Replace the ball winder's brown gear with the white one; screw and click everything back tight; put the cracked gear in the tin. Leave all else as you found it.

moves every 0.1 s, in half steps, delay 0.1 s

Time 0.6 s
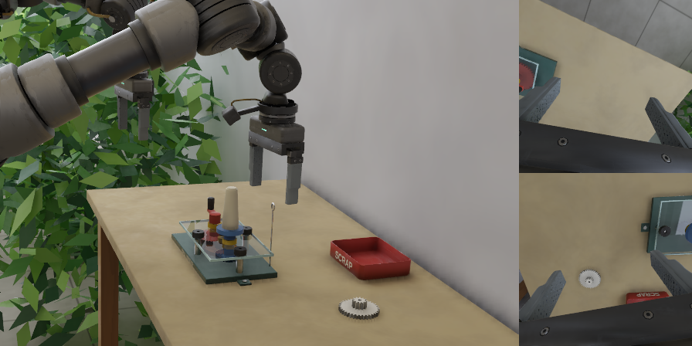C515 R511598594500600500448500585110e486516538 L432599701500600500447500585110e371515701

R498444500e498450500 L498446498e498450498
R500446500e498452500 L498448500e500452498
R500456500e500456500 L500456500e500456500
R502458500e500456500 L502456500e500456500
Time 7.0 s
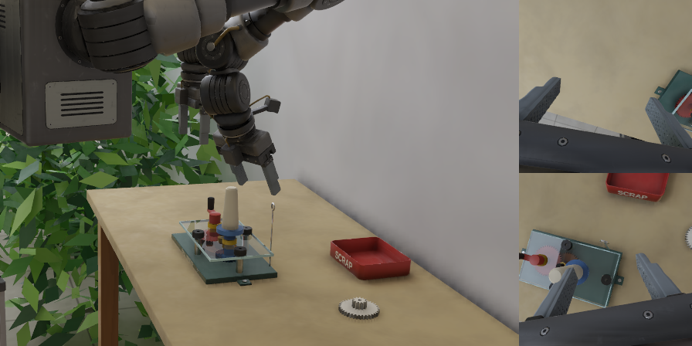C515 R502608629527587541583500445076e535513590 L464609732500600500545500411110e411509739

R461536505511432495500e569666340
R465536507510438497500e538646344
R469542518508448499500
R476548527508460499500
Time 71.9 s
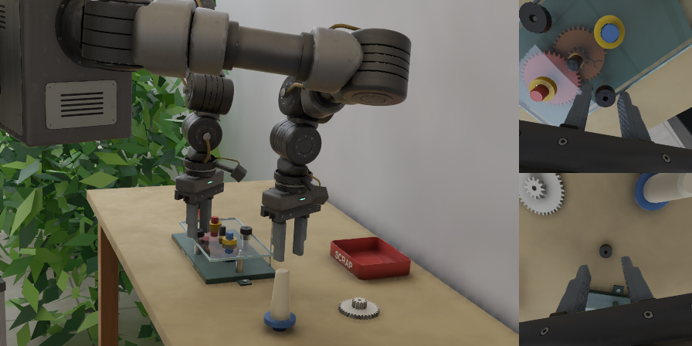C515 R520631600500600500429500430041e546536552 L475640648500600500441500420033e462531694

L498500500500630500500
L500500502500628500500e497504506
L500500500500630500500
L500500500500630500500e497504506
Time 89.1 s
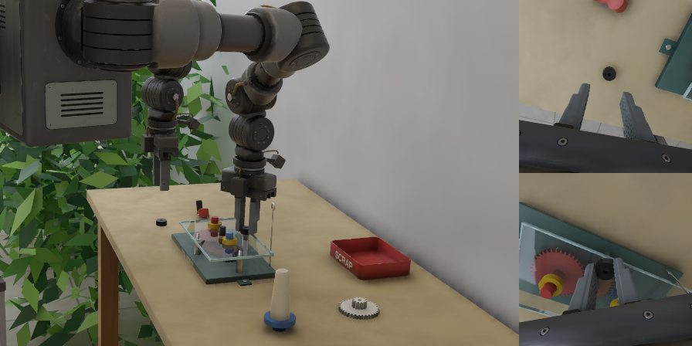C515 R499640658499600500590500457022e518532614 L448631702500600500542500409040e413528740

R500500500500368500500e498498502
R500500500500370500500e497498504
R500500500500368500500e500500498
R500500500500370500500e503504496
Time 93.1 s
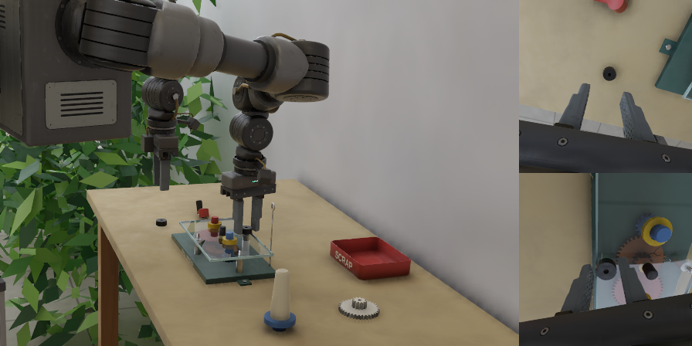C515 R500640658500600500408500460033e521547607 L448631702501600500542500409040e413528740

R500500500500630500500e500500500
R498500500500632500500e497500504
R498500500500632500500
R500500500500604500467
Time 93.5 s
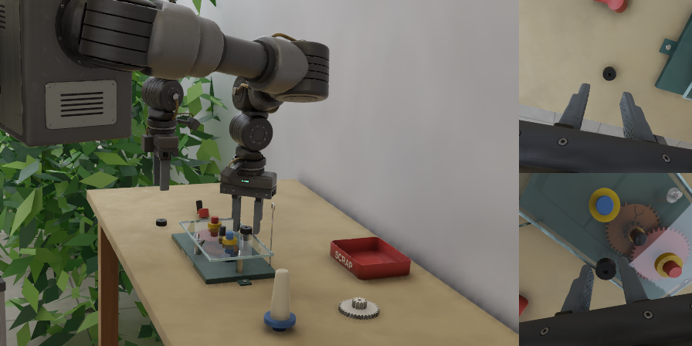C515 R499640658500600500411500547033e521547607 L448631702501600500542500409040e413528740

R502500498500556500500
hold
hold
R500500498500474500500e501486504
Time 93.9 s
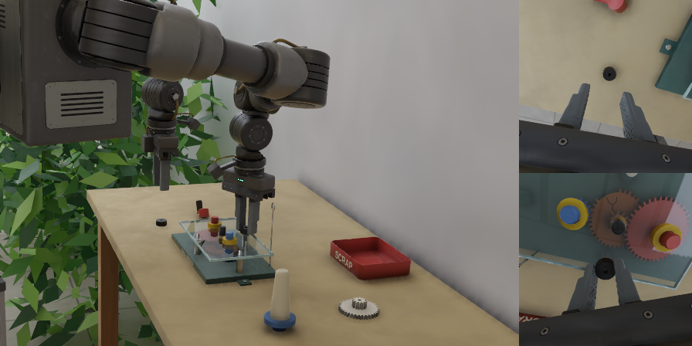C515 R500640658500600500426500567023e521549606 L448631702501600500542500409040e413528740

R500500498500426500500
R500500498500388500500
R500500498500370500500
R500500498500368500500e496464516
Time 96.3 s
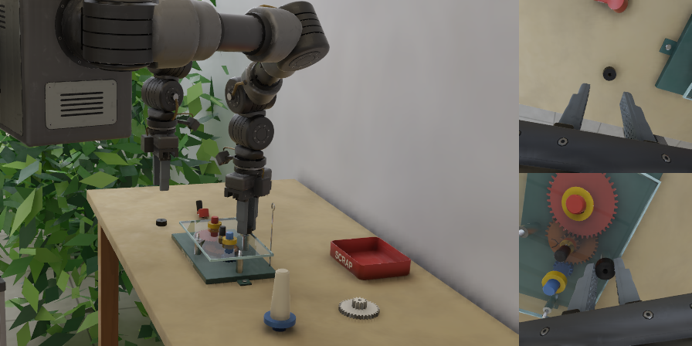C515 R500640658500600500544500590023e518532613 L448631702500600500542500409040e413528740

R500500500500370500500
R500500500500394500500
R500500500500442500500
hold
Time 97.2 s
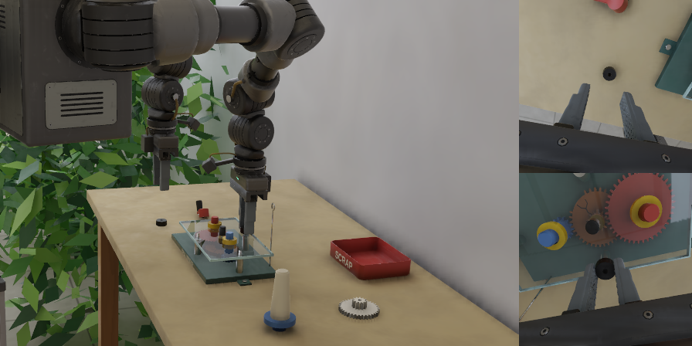C515 R500640658500600500465500594023e515527616 L448631702501600500542500409040e413528740

hold
R500500500500510500500
R500498500500550500500
R500500502500596500500
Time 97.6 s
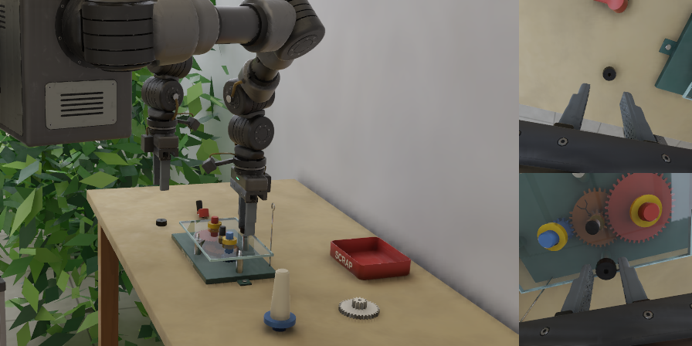C515 R500640658500600500477500597033e516528616 L448631702501600500542500409040e413528740

R500500500500622500500
R500500500500630500500
R500500498500630500500
R500500500500632498500
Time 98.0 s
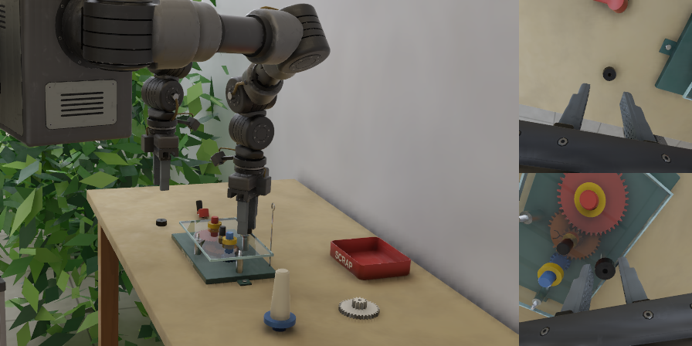C515 R500640658500600500559501581033e519535612 L449631702501600500542500409040e413528740

R500500500500630498500
R498500500500630500500
R500500500500632500500
R500500500500628500500
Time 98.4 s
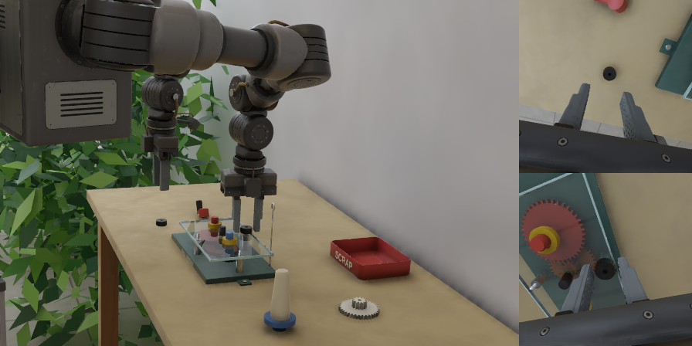C515 R500640658500600500600500505033e521542609 L448631702501600500542500409040e413528740

R500500500500630498500
R500500498500630498500e501518494
R500500500500630500500e500508498
R500500500500630500500e500498500
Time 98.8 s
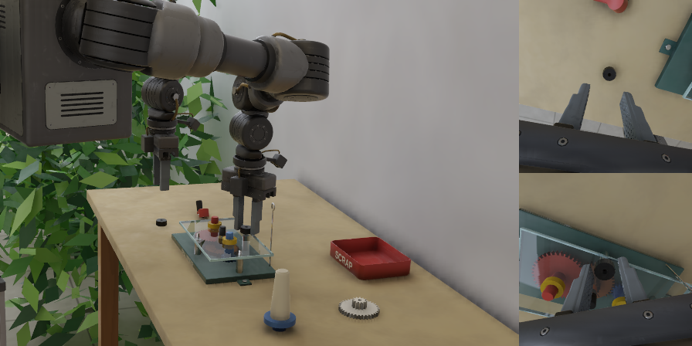C515 R500640658500600500575500434033e521546607 L449631702501600500542500409040e413528740

R498500500500632500500e500496500
R498500500500630500500e500500498
R498500500500632500500e500500500
R500500500500630500500e500504498
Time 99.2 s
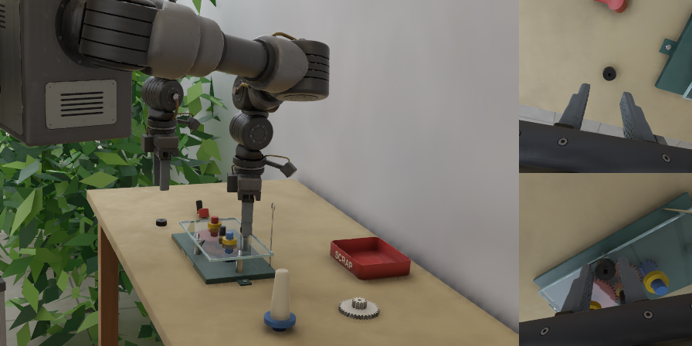C515 R500640658500600500484500401033e521546607 L448631702501600500542500409040e413528740

R500500500500630500500e500500500
R500500500500630500500e500496502
R500500500500630500500e500500500
R500498500500630500500e500498502
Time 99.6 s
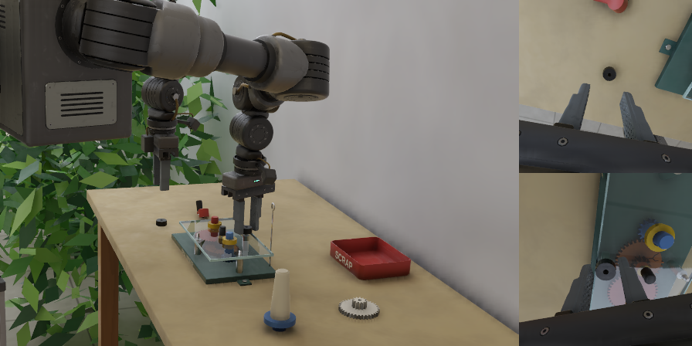C515 R500640658500600500413500450033e521546607 L448631702501600500542500409040e413528740

R500500498500630500500e500504500
R500500500500630500500e500500500
R500500500500632500500
R500500500500624500467
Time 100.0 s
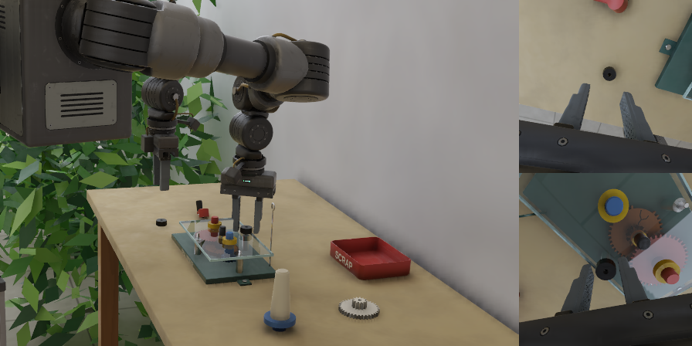C515 R500640658500600500407500536033e521547607 L448631702501600500542500409040e413528740

R500500498500582500500
R500500498500536500500
hold
R500500500500492500500e499490504
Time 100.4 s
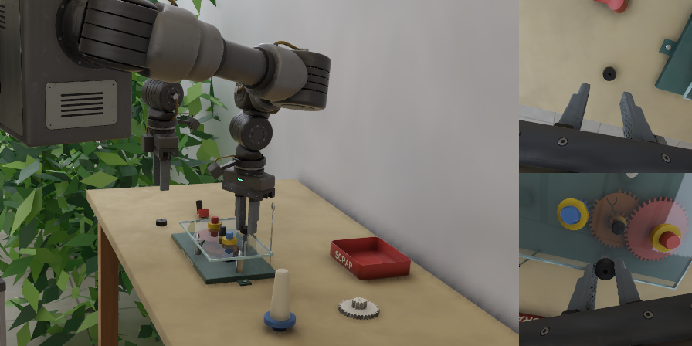C515 R499640658500600500426500567023e521550606 L448631702501600500542500409040e413528740

R500498500500450500500
R500498500500404500500
R500498500500376500500
R500498500500370500500e498462514
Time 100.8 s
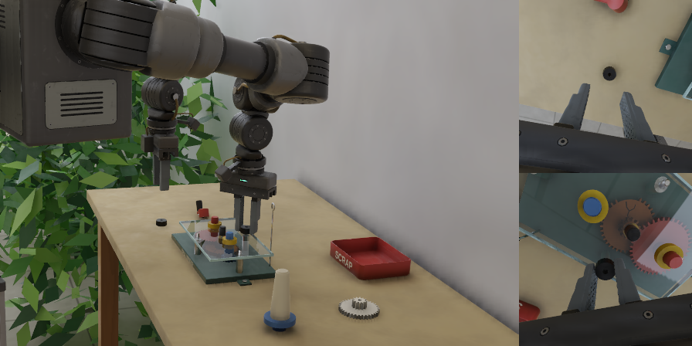C515 R499640658500600500402500520023e521546607 L448631702501600500542500409040e413528740

R500498500500368500500
R500498500500372500500
R500498500500370500500
R500498500500370500500e492464517
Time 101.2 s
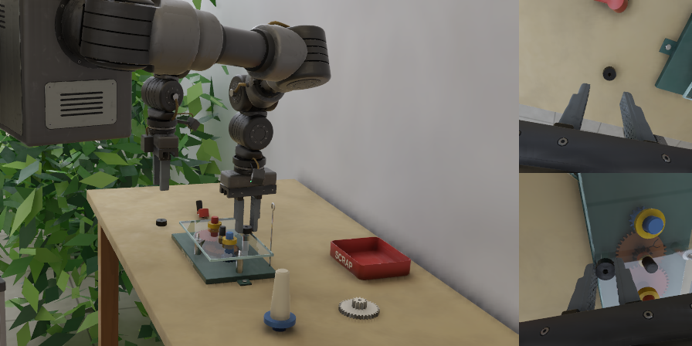C515 R499640658500600500423500436023e520539610 L448631702501600500542500409040e413528740

R500498500500370500500
R500498500500368500500e488458516
R500498500500370500500
R500498500500370500500e492482511
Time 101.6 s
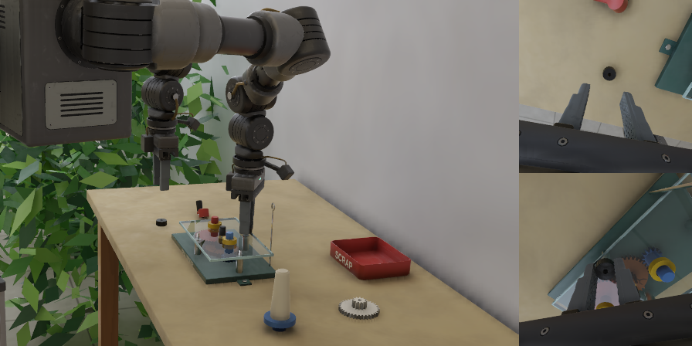C515 R499640658500600500490500400023e519534612 L448631702501600500542500409040e413528740

R500498500500370500500e500500502
R500498500500368500500e503504496
R500498500500368500500e500502502
R500498500500368500500e498494502
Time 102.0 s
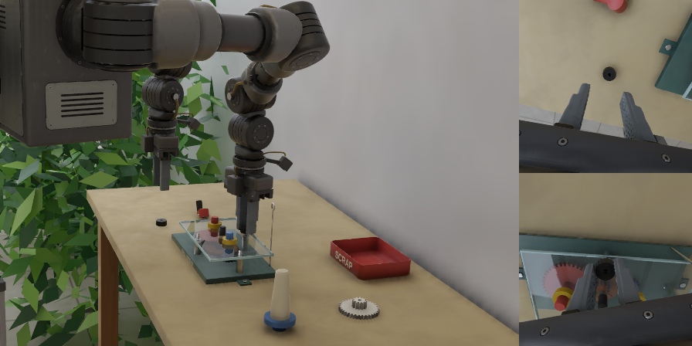C515 R499640658500600500579500438023e518532614 L449631702500600500542500409040e413528740

R500498500500370500500e500498500
R500498500500370500500e502504498
R500498500500370500500e503504496
R500498500500370500500e497496504
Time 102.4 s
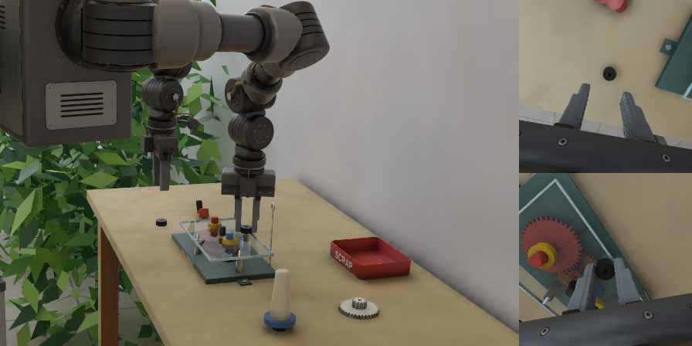C515 R499640658500600500597500522023e518532613 L449631702500600500542500409040e413528740

R500498500500370500500e498494502
R500498500500368500500e500496498
R500498500500368500500e502504498
R500498500500368500500e500500502
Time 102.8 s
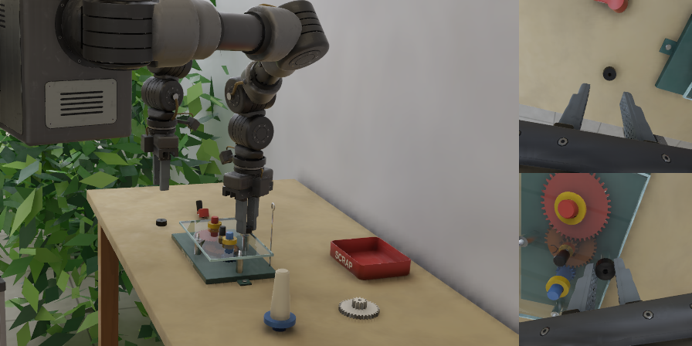C515 R499640658500600500554500584023e518531614 L448631702501600500542500409040e413528740

R500498500500368500500
R500498500500378500500
R500498500500420500500
R500498500500466500500
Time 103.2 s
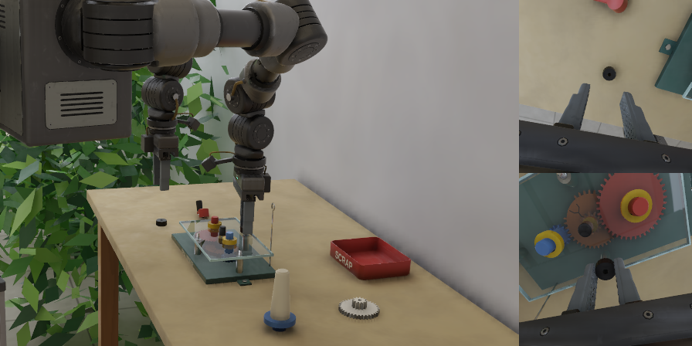C515 R499640658500600500469500595023e516528615 L448631702501600500542500409040e413528740

hold
hold
hold
R500498500500500500510
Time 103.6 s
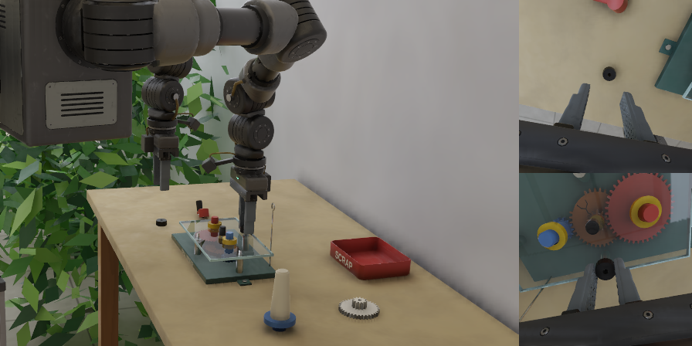C515 R499640658500600500466500594023e516528616 L449631702500600500542500409040e413528740

hold
hold
R500500498
R500502498500528500500
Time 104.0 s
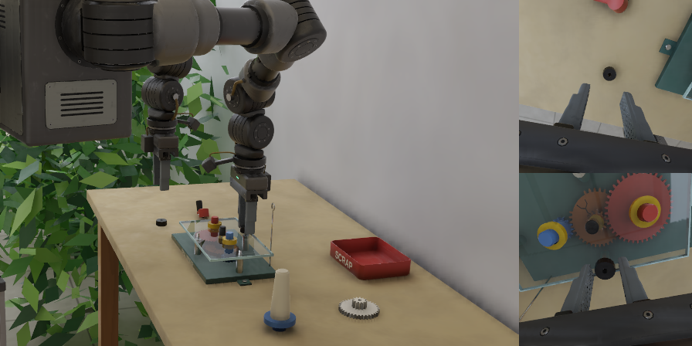C515 R500639658500600500466500594033e516528615 L448631702501600500542500409040e413528740

R500500498500574500500
R500500500500612500500
R502500500500628500500
R500502500500630500500
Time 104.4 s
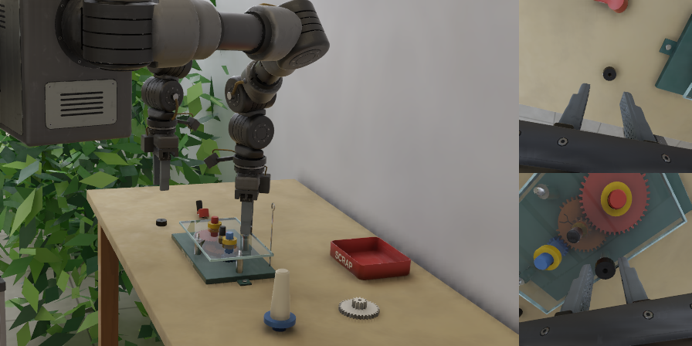C515 R500640658500600500528500596033e519533613 L448631702501600500542500409040e413528740

R500500498500632500500
R498500500500630500500
R500500500500630500500
R500500500500630500500
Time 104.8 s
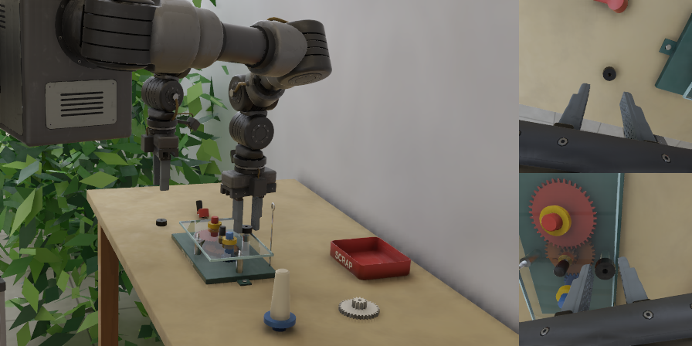C515 R500640658500600500588500548033e520539610 L448631702501600500542500409040e413528740

R500500500500630498500
R500500500500630500500
R500500500500630500500e501516494
R500500498500630500500e500502500
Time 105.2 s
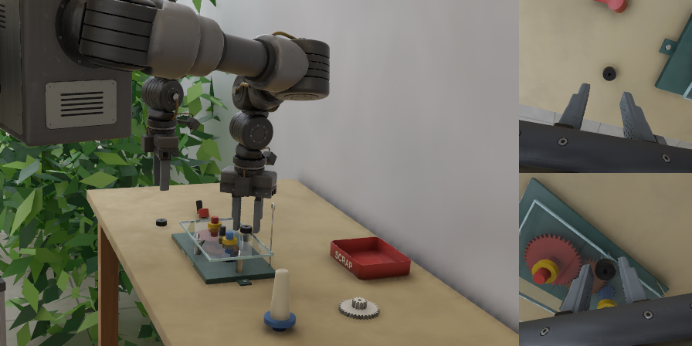C515 R500640658500600500592500462033e521546607 L448631702501600500542500409040e413528740

R498500500500632500500e500494502
R498500500500632500500e500498500
R500498500500632500500e500502500
R500498500500630500500e500500500
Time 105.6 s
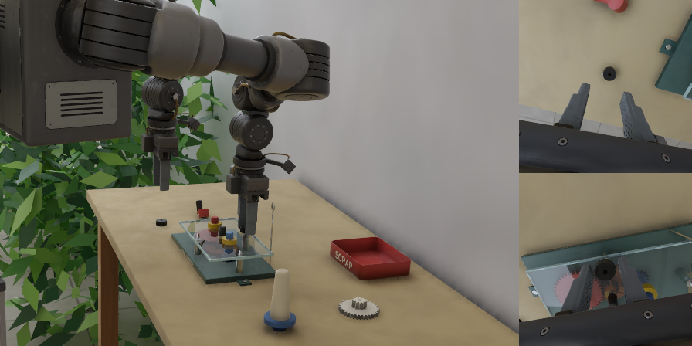C515 R500640658500600500518500402033e521546607 L448631702501600500542500409040e413529740

R500500500500632500500e497500504
R500500500500630500500e497500504
R498500500500630500500e497500504
R500500498500630500500e500504500
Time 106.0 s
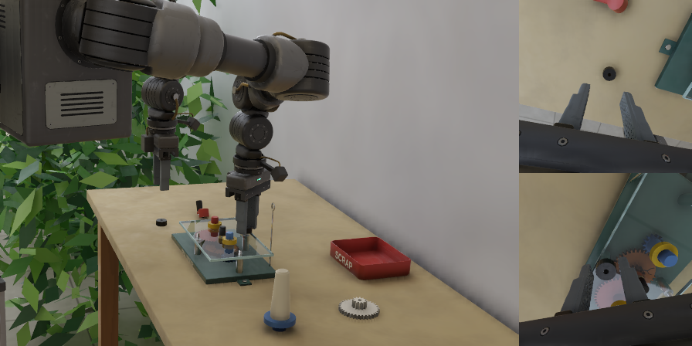C515 R500640658500600500443500418033e521546607 L449631702501600500542500409040e413528740

R500500498500630500500e500500500
R500500500500632500500e500496500
R500500500500630500500e500496500
R500500500500630500500e500502498
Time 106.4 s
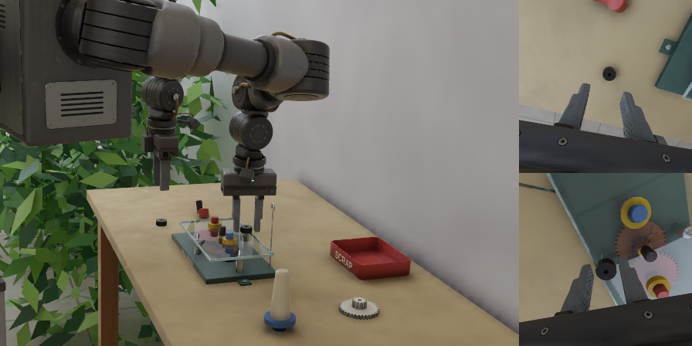C515 R500640658500600500400500492033e521546607 L449631702501600500542500409040e413528740

R500500500500632500500e501508496
R500500500500606500467
R500500500500558500500
hold
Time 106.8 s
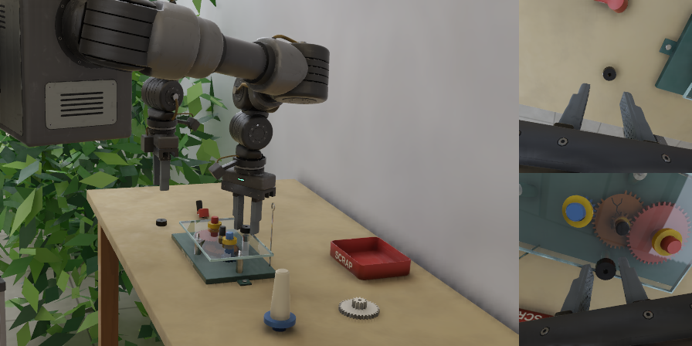C515 R500640658500600500424500565033e521547607 L448631702501600500542500409040e413529740

hold
hold
hold
R500500498500474500500
R500500498500426500500e501478504
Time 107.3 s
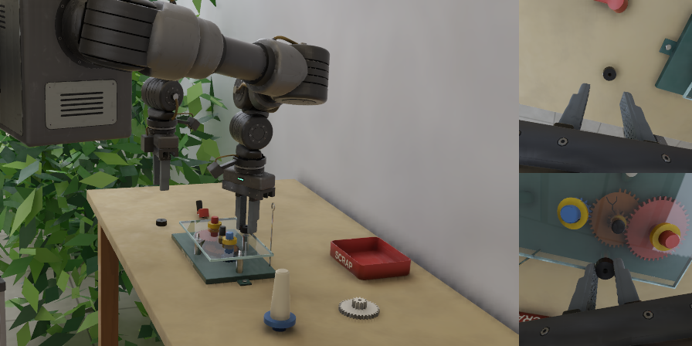C515 R500640658500600500426500567022e521548607 L448631702501600500542500409040e413529740

R500500498500386500500
R500500498500372500500
R500500498500368500500e496462516
R500500498500370500500
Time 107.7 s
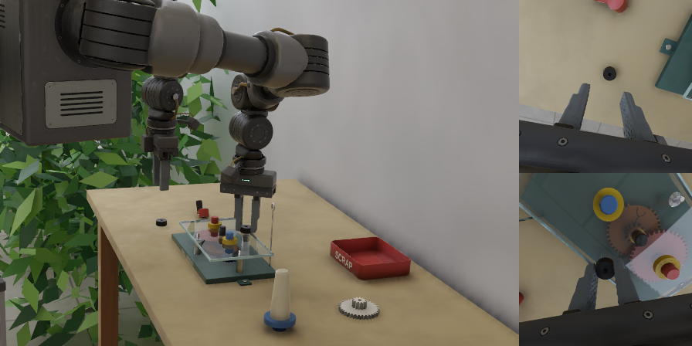C515 R499640658500600500400500509022e521543608 L448631702501600500542500409040e413528740

R500500498500370500500
R502500498500370500500
R502500498500368500500e487460518
R502500498500370498500
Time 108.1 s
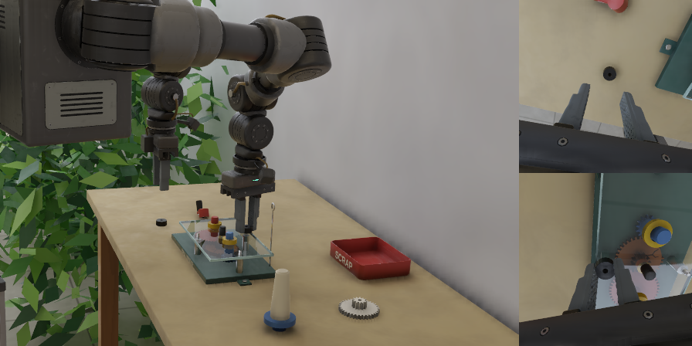C515 R499640658500600500430500428022e520536611 L448631702501600500542500409040e413529740

R502500498500372498500e490478515
R502500498500372498500e497494504
R502500498500370500500e498494502
R502500500500368500500e498498502
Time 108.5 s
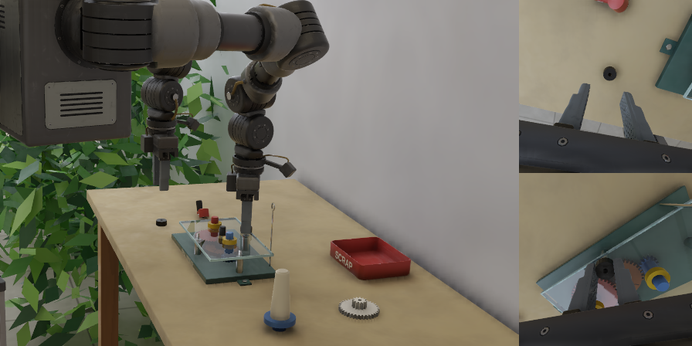C515 R499640658500600500523500403022e518531614 L448631702501600500542500409040e413528740

R502500500500370500500e500502498
R502500500500370500500e503506496
R502500500500368500500e500500498
R502500500500368500500e498494500
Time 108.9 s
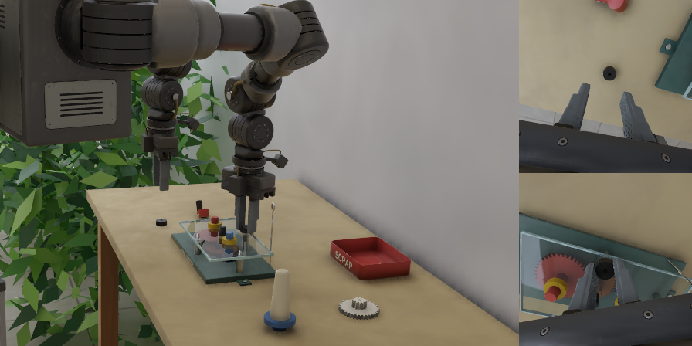C515 R499639658500600499584500446022e518531614 L448631702501600500542500409040e413529740

R502500500500370500500e500500500
R502500500500370500500e502504498
R500500500500368500500e500498498
R500500500500368502500e500500502
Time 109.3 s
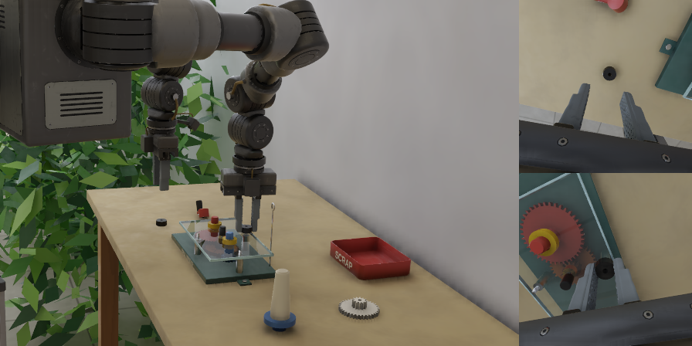C515 R500639658501600500591500542022e518531614 L448631702501600500542500409040e413528740

R500500500500368502500e500498500
R500500500500370500500e500498500
R500500500500370500500e497496506
R500500500500370500500
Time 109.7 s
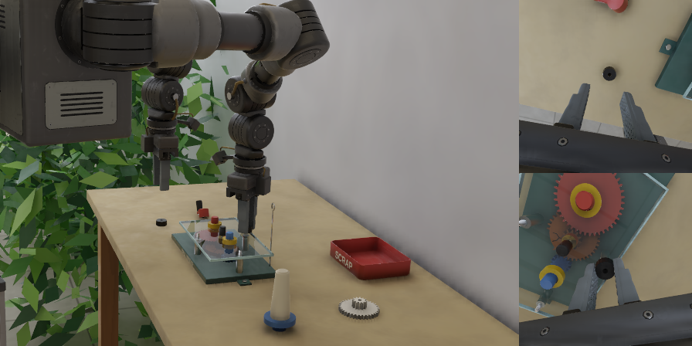C515 R500639658500600500534500594022e518531614 L448631702501600500542500409040e413529740

R500500500500396500500
R500500500498442500500
hold
hold
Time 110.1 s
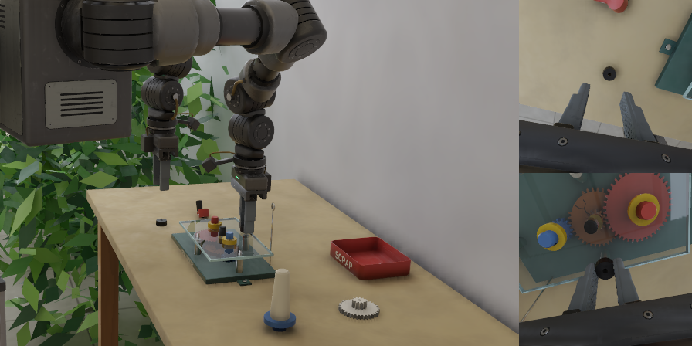C515 R500639658500600500466500594022e516528615 L448631702501600500542500409040e413529740

hold
R500500498500500500511
hold
hold
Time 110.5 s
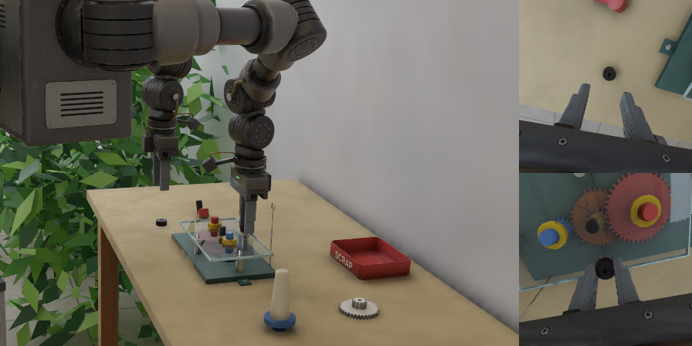C515 R500639658500600500465500594029e516528615 L448631702501600500542500409040e413529740

hold
R500500500500528500500
R500500500500574500500
R500500500500612500500
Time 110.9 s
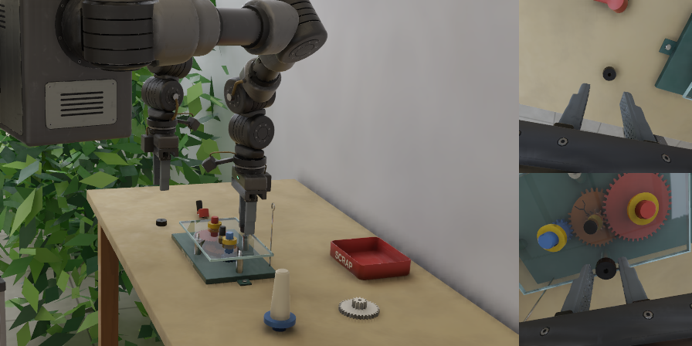C515 R500639658500600500485500599033e517529614 L448631702501600500542500409040e413529740

R500500500500626500500
R500500500500630500500
R500498500500628500500
R500500500500628500500
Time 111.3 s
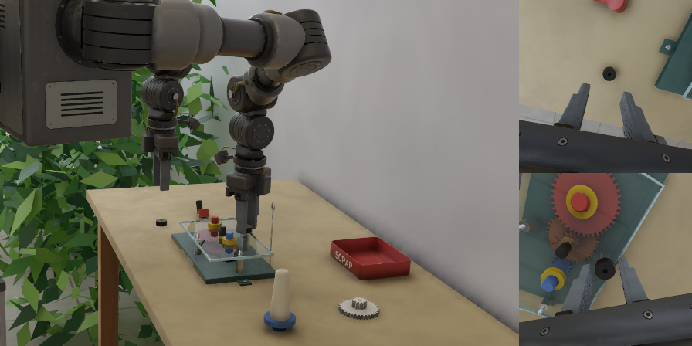C515 R500639658500600500566500575033e520536611 L449631702501600500542500409040e413529740

R498500500500630500500
R500500500500628500500
R500500500500628498500
R500500498500630500500
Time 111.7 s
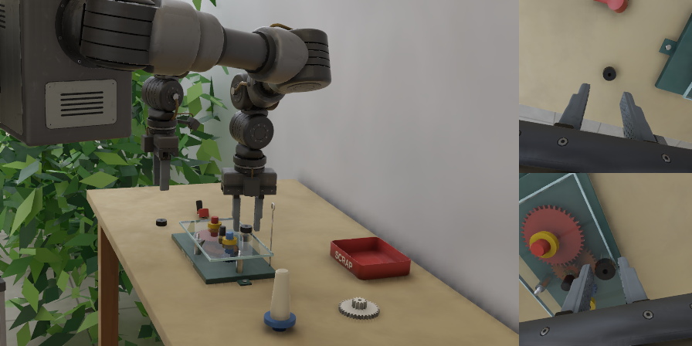C515 R500639658500600500600500507033e521542609 L448631702501600500542500409040e413529740

R498500498500628500500e501516496
R500500500500630500500e500500500
R500500502500630500500e497498504
R500500500500630500500e500498500
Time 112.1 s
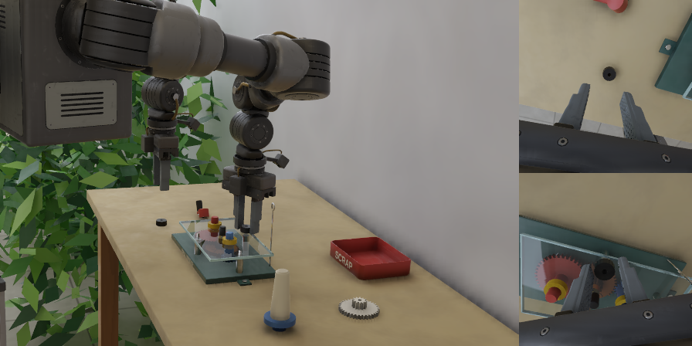C515 R500639658500600500569500428033e521546607 L449631702501600500542500409040e413529740

R500500500500628500500e500504498
R500500498500602500467e500502500
R498500500500556500500
hold
